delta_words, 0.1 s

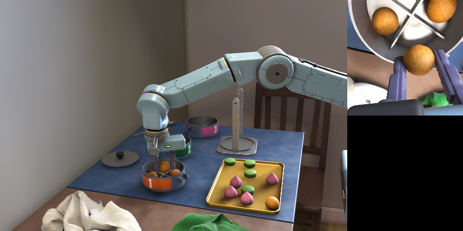R -63 488 1001, 0 100 0, 99 0 16, 34. Camera 566, -1 32 95, 100 4 0

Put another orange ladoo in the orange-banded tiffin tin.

R down 25 close 1
